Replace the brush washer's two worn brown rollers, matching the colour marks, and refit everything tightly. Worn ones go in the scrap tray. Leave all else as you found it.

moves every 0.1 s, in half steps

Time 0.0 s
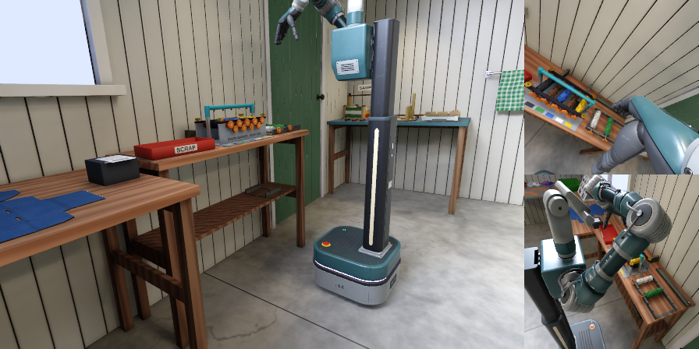C514 R531427624500600500423500564096t515488623i521606624m504606625r487607622l472604602e590377681

R501500498
hold
Ri501500500r500489501l500498501
R502500496i502500500m501500500r500458494l502476507
Ri502500500m502500500r502437467l506446496
Rm502500500r503451448l507440468
Rl505463455
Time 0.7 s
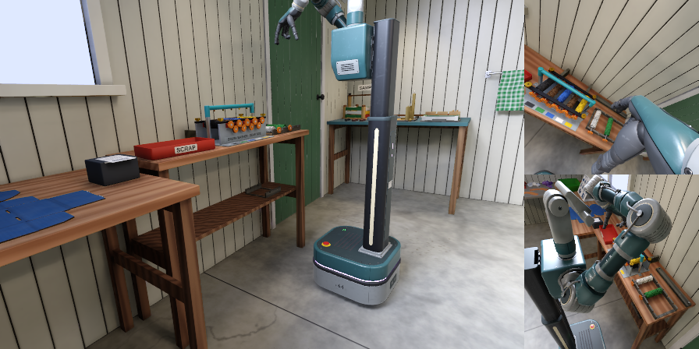C514 R531427624500600499423500564096t515488623i523605624m506606625r489542589l477548596e590377681

Rl501490466
Rl500500486
Rr500500498l500502495
R501494498r500501496l500501497
R501482498e500482500
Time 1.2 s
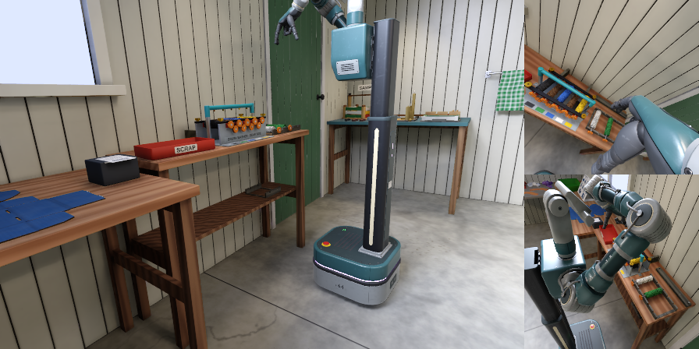C514 R531427624500600500423500564096t515488623i523606624m506606625r490540569l478539561e590377681

R501468498r500500498e499466502
R502464496r500500499e497462501
R502478496e497476501
hold
hold
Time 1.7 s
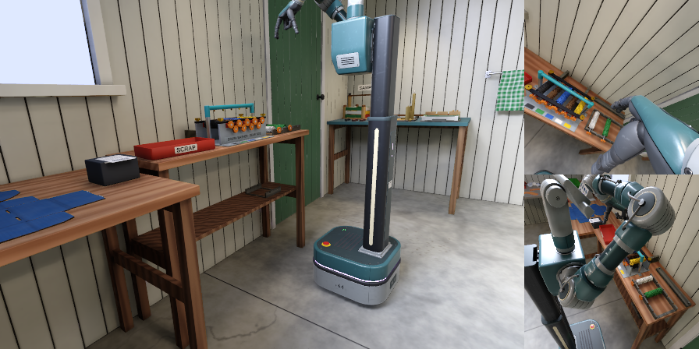C514 R531421624500600500423500564096t515488623i523606624m506606625r490540566l478539560e590370681

hold
hold
hold
B500504501
B499510503
B499519506
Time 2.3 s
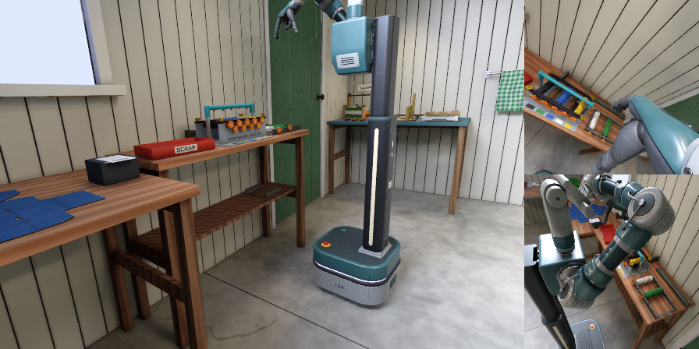C514 R530421623500600499423500564096t515488623i523606624m506606625r490540566l478539560e589370680

B498528508
B498536510
B497543512
B497549514
B497554516
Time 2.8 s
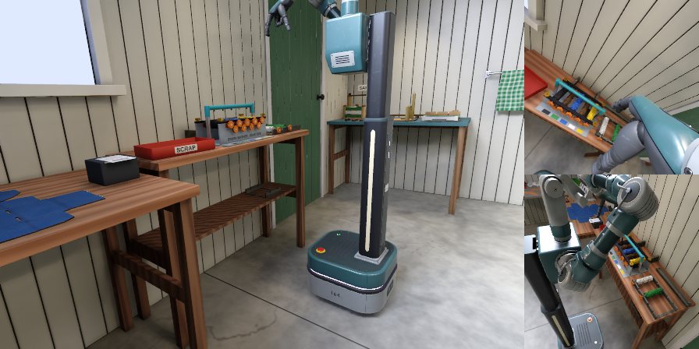C514 R518421604500600499421500561096t515488623i523606624m506606625r490540566l478539560e575370663

B496558517
B496562518
B496564518
B496565519
B495565519
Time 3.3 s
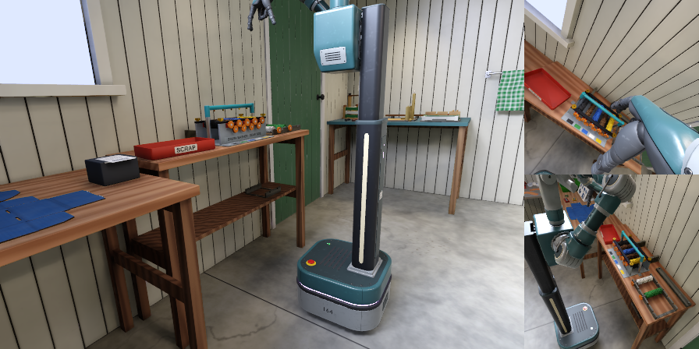C514 R500421571500600500417500556096t515488623i523606624m506606625r490540566l478539560e553370634

B495564518
B496562517
B496559517
B497555516
B497549515
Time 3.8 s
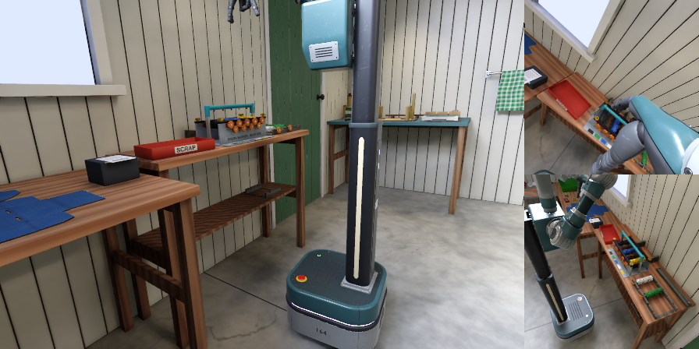C514 R484421538500600500414500550096t515488623i523606624m506606625r490540566l478539560e533370605

B498543513
R504498502 B498536511
B498529508
B498521506
B499513503
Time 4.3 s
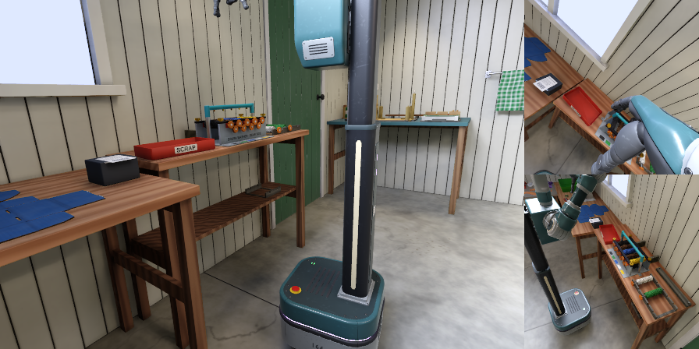C514 R475421518500600500412500547096t515488623i523606624m506606625r490540566l478539560e522370587

hold
hold
hold
hold
hold
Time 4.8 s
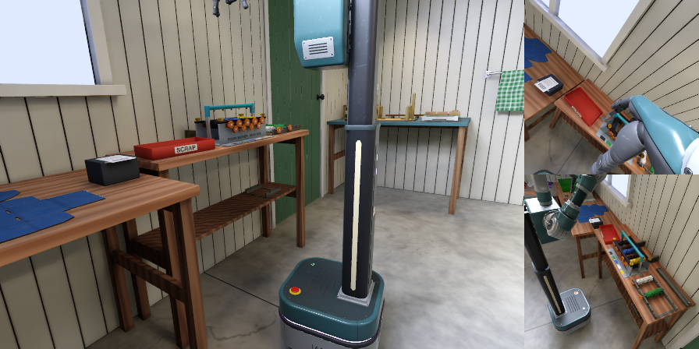C514 R475421518500600499412500547096t515488623i523606624m506606625r490540566l478539560e522370586

hold
hold
hold
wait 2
R501500498500498500500
R499500497502496501500
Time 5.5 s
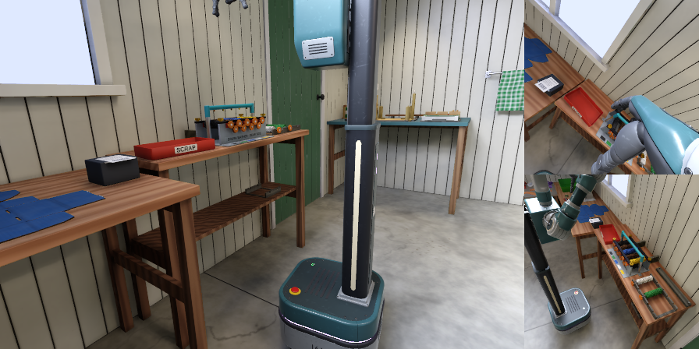C514 R475421518500600500412500547096t515488623i523606624m506606625r490540566l478539560e522370586

R495500497504492502500
R492500498505488503500
R489498499505484503500
R485498499507478504500
R483498498511474505500
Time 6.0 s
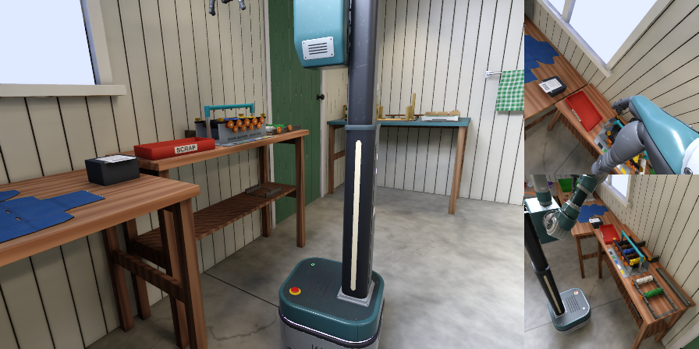C514 R472420518498600504406497535096t515488623i523606624m506606625r490540566l478539560e521371587

R481498497512470506500e500502509
R479496498515468510500
R473496500517464511500
R470496501521460511500
R470492501525458513500
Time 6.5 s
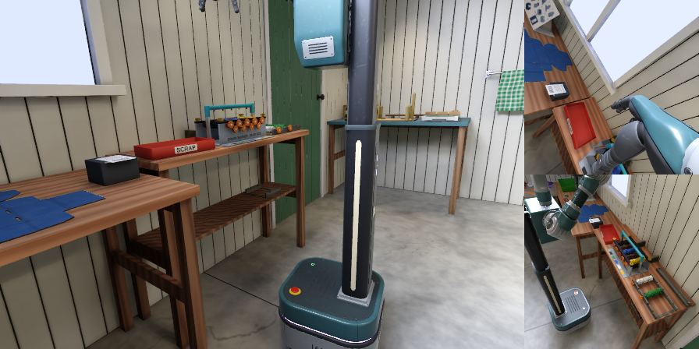C514 R465419519487598516401486504096t515488623i523606624m506606625r490540566l478539560e520373590

R469490500528456516500
R467488499531454518500
R466488501536450518500
R463484502540450523500
R463482502546448525500e495518522
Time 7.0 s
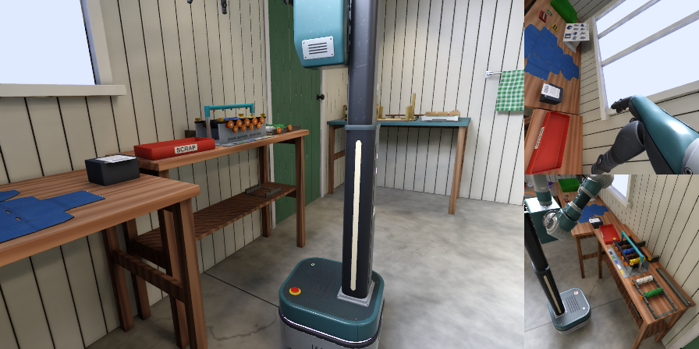C514 R455416520461586534412477458096t515488623i523606624m506606625r490540566l478539560e519375594

R463478502550448530500e495522524
R462474499554448532500e495522527
R462468496557448538500e497520528
R463462493562446542500e499520529
R466454492566446551500e501524534
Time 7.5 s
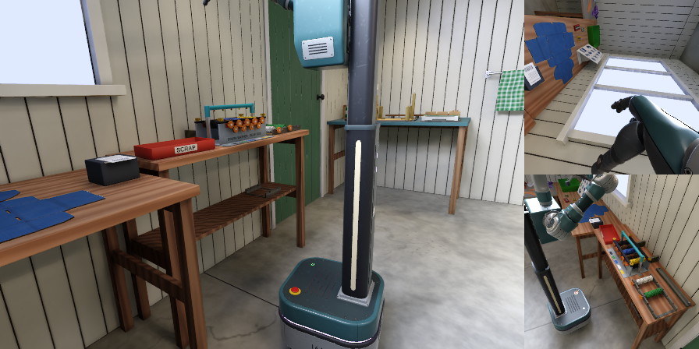C514 R443407520422548540449488415096t515488623i523606624m506606625r490540566l478539560e518380600

R469446491570444560500e504526540
R475440487571444567500e509528545
R489442486567444572500e515530550
R505452487561446569500e520530553
R518470491557450565500e525528553
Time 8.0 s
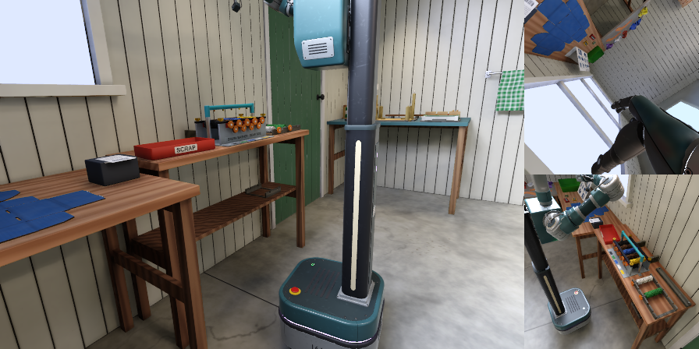C514 R438390517402478503491528404096t515488623i523606624m506606625r490540566l478539560e522387612

R529492497556452557500e528528550
R535518502556454549500e533528550
R538540513558456541500
R540564523562458533500
R541586534567462527500e539526542
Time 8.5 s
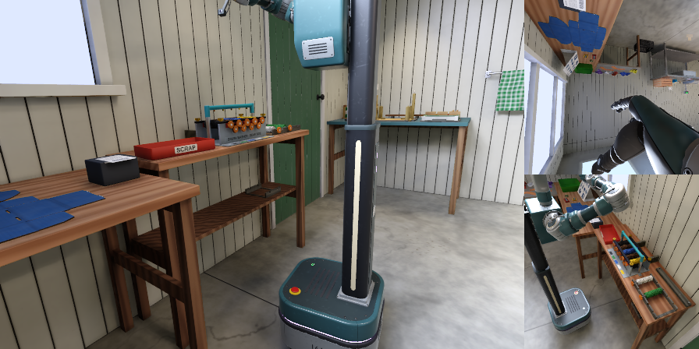C514 R447395518428454448505571430096t515488623i523606624m506606625r490540566l478539560e530394624

R540606545570464522500e540524540
R539620560572468516500e539526538
R537628577573472510500e540528536
R535634594574476504500e542526532
R534636609574480499500e541526530
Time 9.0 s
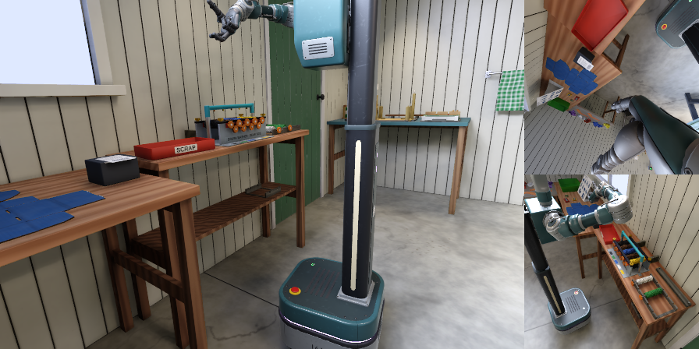C514 R458428535452492413506599488096t515488623i523606624m506606625r490540566l478539560e541401634

R534632623574482495500e540524527
R538624633574486490500e539526524
R541614641572490487500e539522520
R544602643569494483500e537522519
R548586645565496482500e535520515
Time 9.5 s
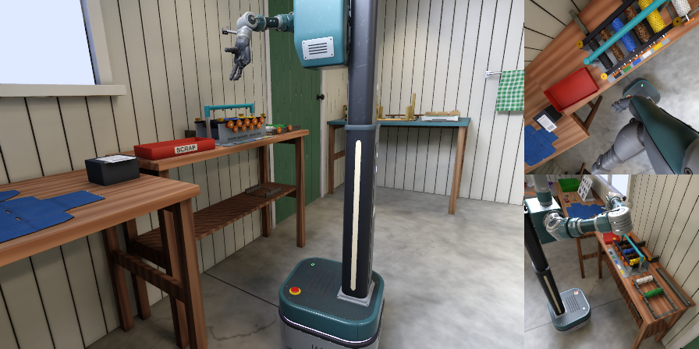C514 R468461571464550421512586549096t515488623i523606624m506606625r490540566l478539560e552407640

R551572642563498478500e533522514
R553560639558500478500e532520512
R555548631556502479500e530520511
R556534620551504479500e529520510
R557524609547506479500e526514506
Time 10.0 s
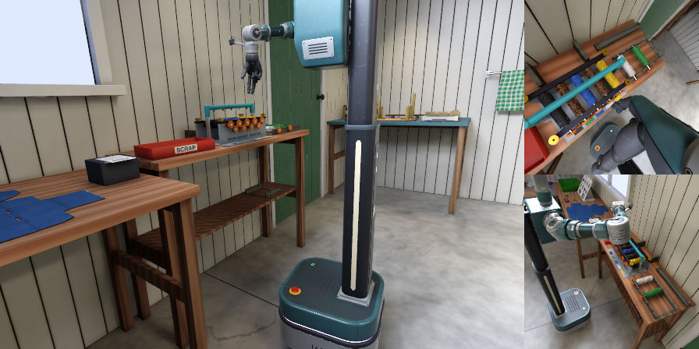C514 R481477606477585452524553582096t515488623i523606624m506606625r490540566l478539560e561413644

R553516599542508479500e526512506
R552508587539508481500e524514505
R548504574534508481500e520514505
R543500562529508483500e518510505
R537498550525506486500e514508503
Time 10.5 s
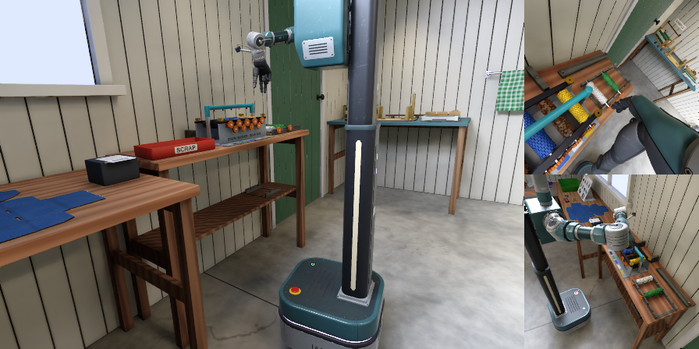C514 R496481631491598484536518592096t515488623i523606624m506606625r490540566l478539560e566416645

R532496539522506488500e516508504
R528496530516504490500e513506502
R519496521513504493500e510506503
R512496513
hold
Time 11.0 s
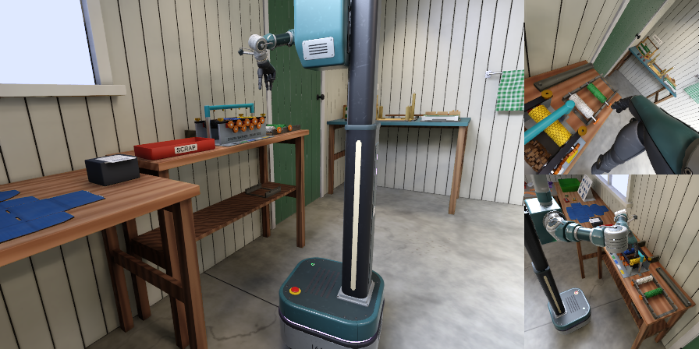C514 R503480641500600499541501591096t515488623i523606624m506606625r490540566l478539560e569417646

hold
hold
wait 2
R503498495
hold
hold
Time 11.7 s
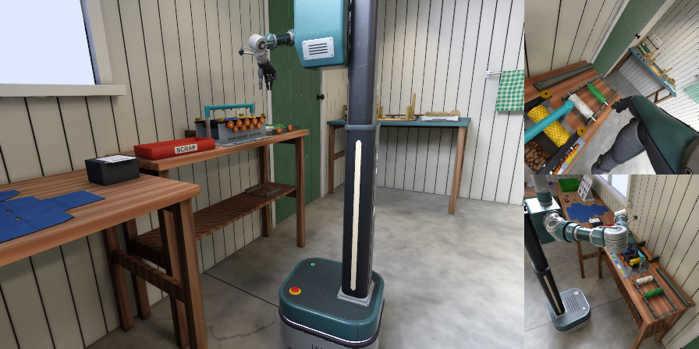C514 R503480641500600499541501591096t515488623i523606624m506606625r490540566l478539560e569417646

hold
R498508499501508498500t500503501i500494501m500497500
R496518503501514498500t500508501i500488501m500491500
R493532505501522498500t500512501i500486501m500488500
R492542507500530500500t500512500i501488500m500488500
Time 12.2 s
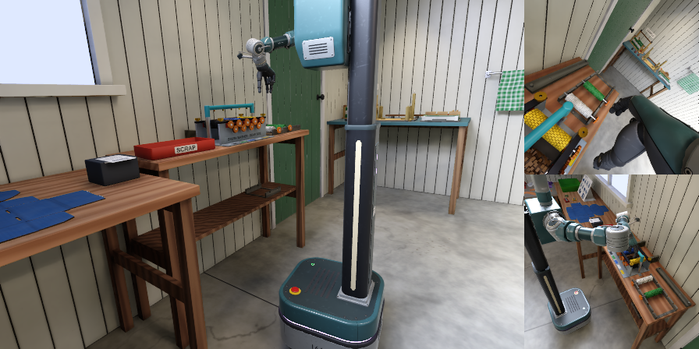C514 R502485642501600500551500586080t515498624i523592626m506596625r490540566l478539560e566418646

R492548507500534500500t500511500i501489500m500488500
R491548509501534498500t500512500i500489500m500488500
R491548509501534498500t500514500i500489500m500488500
R491548509500534500500t500512500i500489500m500488500
R494550508500534500500t500510500i500495500m500490500
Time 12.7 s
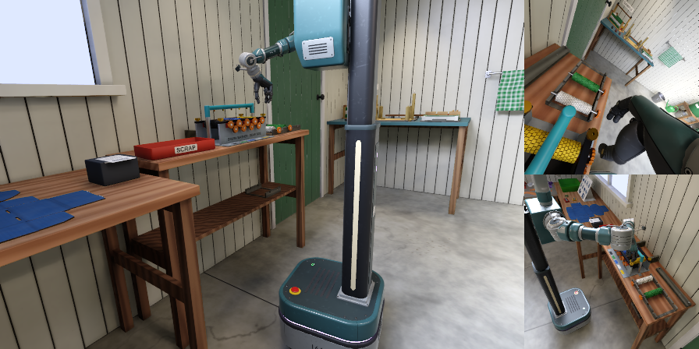C514 R500498645501600500575499566043t515517624i524574626m506577625r490540566l478539560e556423645

R495550506500532500500t500502500i500496500m500495500
R496544503500524500500t500502500m500497500
R498534499500516500500t500502499i500497499m500498499
R502518496500508500500t501514497i499492498m500492498r500500498l501500498
Rt500501500i500499500m500499500r500500499l501500500
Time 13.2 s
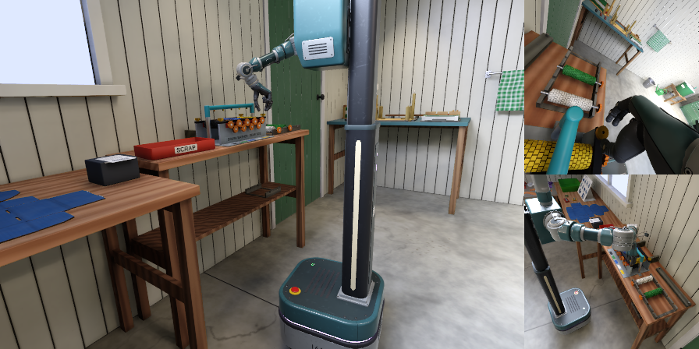C514 R499507646502600499585499553026t516527623i523567624m506568624r490540565l479539559e551429645

R502498496502500501500t500509499i499497500m500496499r500500498l500500499
Rt499495501i500505501m500504501r500500501l500500501
hold
R501500498500502500500
R498508499500508500500
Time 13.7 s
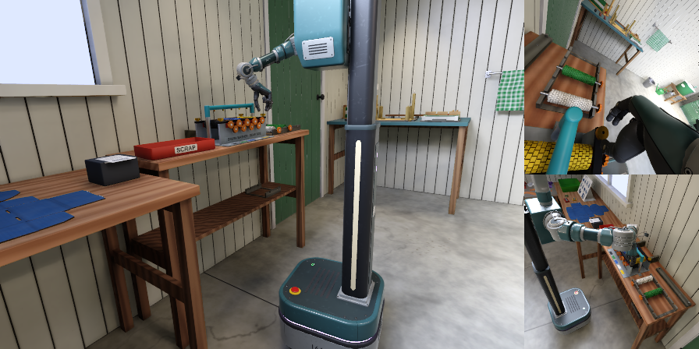C514 R499507647501600500585499552034t515523624i523572625m506572625r490540566l479539560e551429645

R497518501500514500500
R497526501500516500500
R501528498500514500500
R502518496
R502506496500504500500
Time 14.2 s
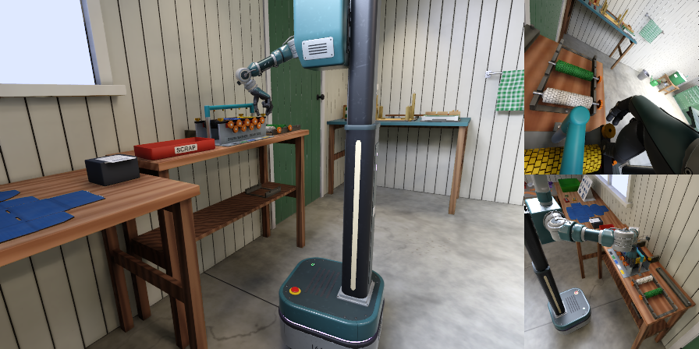C514 R499513647501600499590499543035t515522624i523572625m506572625r490540566l479539560e549432644

hold
Rt500502500i500497500m500498500
Rt500508500i500492500m500492500
Rt500511500i500488500m500488500
Rt500510500i500495500m500490500
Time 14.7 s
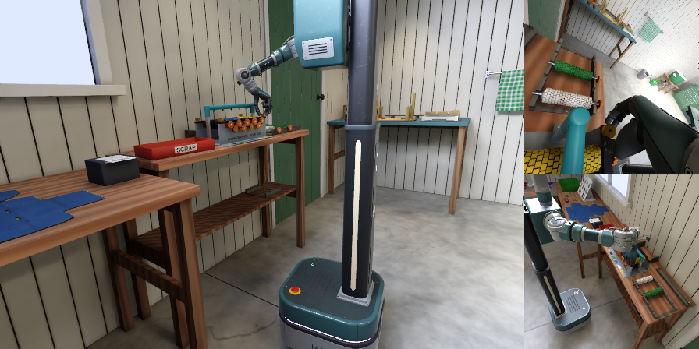C514 R499512647502600499591499542021t515528624i524564626m506565626r490540566l479539560e549432644

Rt500499500m500499499
Rt502512496i499494497m500494496r500500499l500500498
Rt503526490i498486495m500488494r500500497
Rt504534485i498482493m499483492l501500497
Rr500500497
Rt504533486i497482494m499482492r500500497l501501497
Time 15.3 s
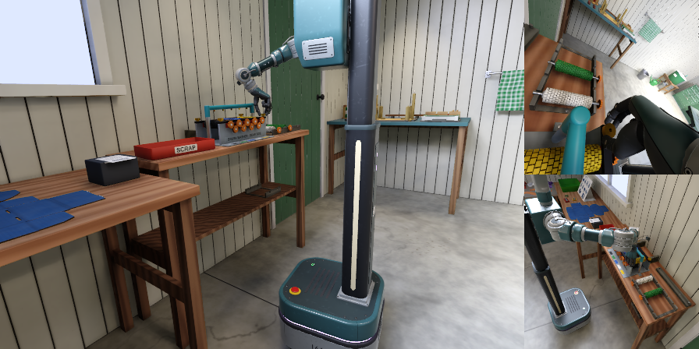C514 R498513647501600499590499543017t515531623i525562625m505564625r490540563l479539557e548432644

Rr500500497
Ri496484494r500500497l500500498
Rt505533485r500500497l500500498
Rt504526489i496488495m501487494l500500498
Rt503523491i497489496m501488495r500501498l500501498
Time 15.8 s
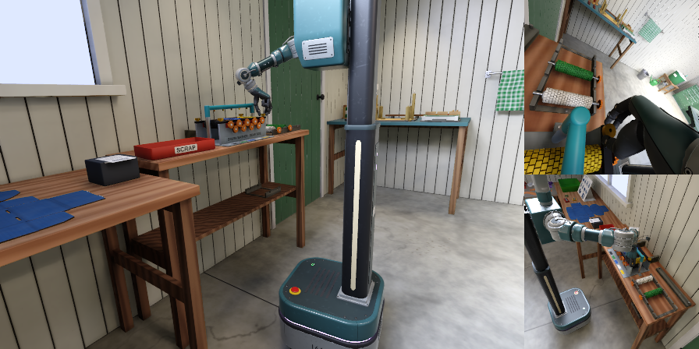C514 R498513647501600499590499543017t515531624i524562625m504563625r491540559l479540553e549432644

Rl500501498
Rm501488495r499501498
hold
hold
R501496498499464502500r500502499l500501499e508488502
R501496498499430502500
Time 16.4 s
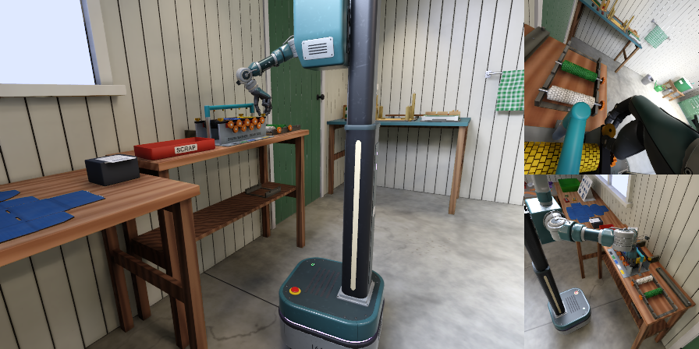C514 R499513647501600499583499556018t515530624i524562625m505564625r490542556l478542551e549431644

R500496496499414502500
R500496496499414502500t502527489i497486495m500486494
R500496496499412502500t502530487i497484494m500484493
R500496496499412502500t503533485i497483493m500483492e567504509
R500496496501412503500
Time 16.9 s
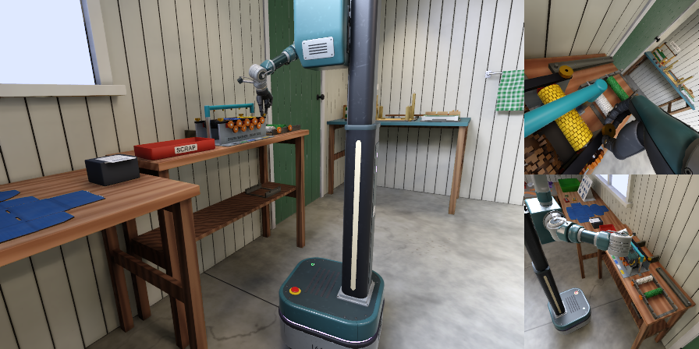C514 R499513647502600499520501598017t515531623i525562625m505564625r490543556l478542550e562429647

R500494496501414503500i496483494
R500494496499414502500e594520500
R500494496500418500500
R500494496502446501500
hold
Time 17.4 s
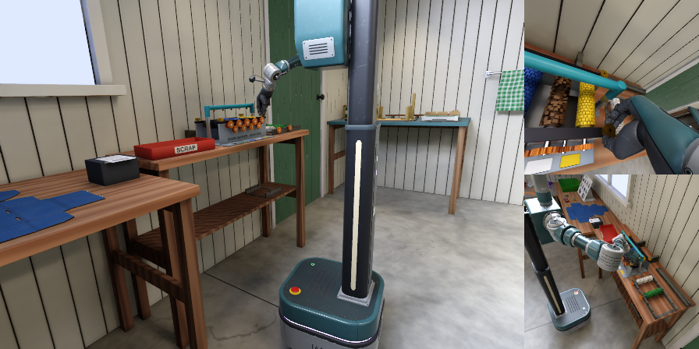C514 R499513647502600500459500591017t515531624i524562625m505564625r490543556l478542550e582432647

hold
hold
R500494496t501518494i499491497m501491496
Rt501500500i500501500m500499500
Rt500499500m500501500
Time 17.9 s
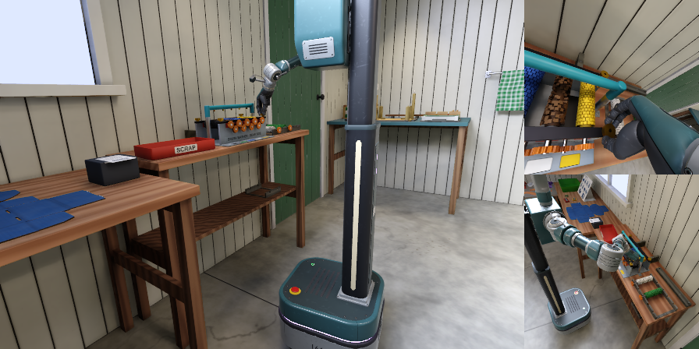C514 R499513647501600500459500591019t515530624i524563625m505565625r490543556l478542550e582432647

Rt500499500i499501500m500501500
Rt500499500i499502500m500501500
Rt500498500i500502500m500501499
Rt500493500i500508500m500506499r500499504l500499503
Ri500506500m501507499r500499503
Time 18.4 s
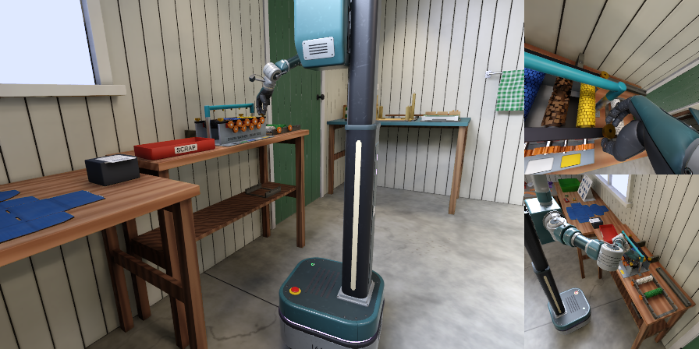C514 R499512647501600500459501591031t515524624i524570626m505571625r490542558l478541552e582432647

Rm501505500r500498506l501498506
Rt500499500m501500500r500499504l500499503
R501500498500524500500
R500500500500566500500r500500502l500500502
R498502499500600500500m500499500r500500502
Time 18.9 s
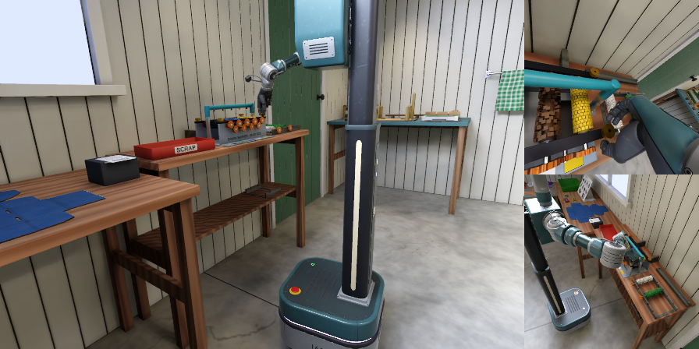C514 R499512647501600499487501599035t515522624i523572626m506573625r490541563l478540557e577432647

R501502498501612498500r500500502e400504499
R516500504501590498500r500500502l501500502
R541498516501548498500
R548498533501514498500
R533498546r500499501l500499501
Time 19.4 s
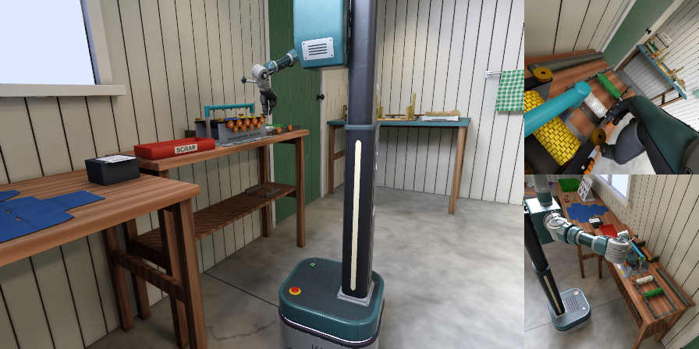C514 R505512651501600499537500593039t513518624i523572626m506572625r490541565l479540559e568433647

R499498547t501505500
R467498535t503505500
R453498510t504503500
R453500478e448496496
R475500456t503498501
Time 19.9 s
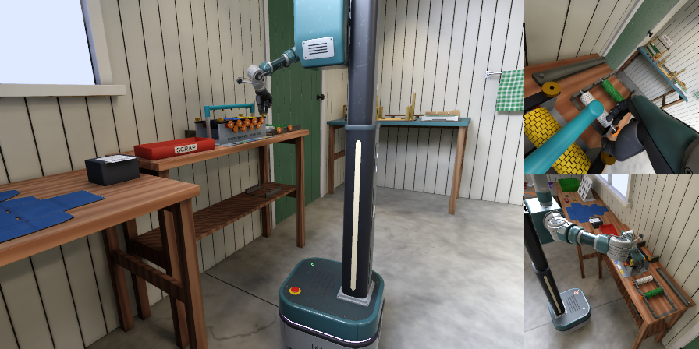C514 R497512655502600500537500593031t516526624i523572626m506572625r490540566l478539560e564433647

R505498446t501496501
R533498461t500495501
R550498485t497496501
R548498515t495499500
R529498539t495504499
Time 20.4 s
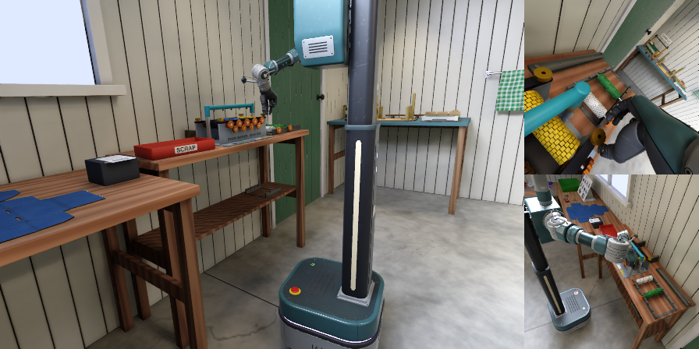C514 R505512651501600500537500593041t514516625i523572626m506572625r490540566l478539560e568433647

R499498547t498507499
R468498537t501507499
R452498511t503505500
R452498480t504501500
R475498456t504498500
